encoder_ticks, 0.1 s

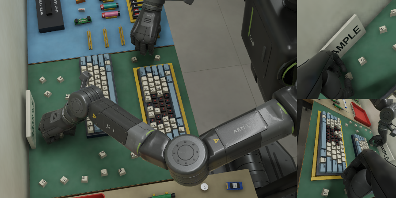R joints 102 69 -104 134 84 -47 7, 350 -163 74, 0 0 -100, 50 87 0, 0, tips 21 44 80, 17 46 124, 6 44 74, -10 41 66, -23 39 60. L joints 82 17 -86 67 54 -58 46, 653 47 7, 0 0 -100, -98 20 0, 9, tips 17 -30 106, 18 -64 108, 6 -43 74, -10 -40 66, -21 -39 60. Torso joints 261. Base. Camera 499 738 1115, -9 -57 -82, -99 17 -1
3213,2838,866,3576,3004,1516,2122,0,21,44,80,17,46,124,6,44,74,-10,41,66,-23,39,60,2986,2244,1068,2810,2662,1386,2574,9,17,-30,106,18,-64,108,6,-43,74,-10,-40,66,-21,-39,60,261,0,0,2048

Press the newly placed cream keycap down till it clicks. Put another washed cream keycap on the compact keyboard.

3212,2839,866,3575,3007,1515,2118,0,21,44,81,17,48,125,6,44,74,-10,40,67,-22,39,60,2978,2244,1066,2805,2656,1394,2575,5,18,-33,106,18,-60,108,6,-43,74,-10,-40,67,-21,-39,60,261,0,0,2048
